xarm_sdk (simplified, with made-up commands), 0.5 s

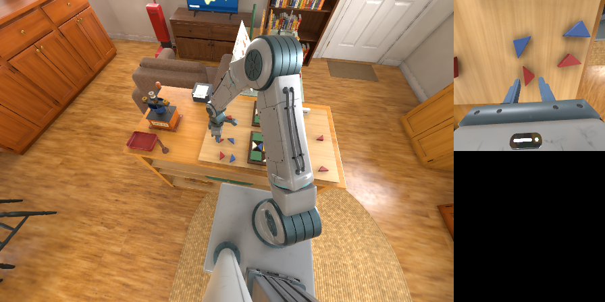R 446 297 60, -1 0 -100, -100 -7 1, 37. Base. Camera -12 162 757, 47 9 -88, 19 -98 0
arm.set_servo_cartesian([446.0, 297.0, 60.0, 179.6, 0.0, -86.2])
arm.set_gripper_position(290)
base.move(0.0, 0.0, 0.0)

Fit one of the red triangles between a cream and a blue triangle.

arm.set_servo_cartesian([446.2, 295.9, 36.2, 179.6, -0.2, -86.4])
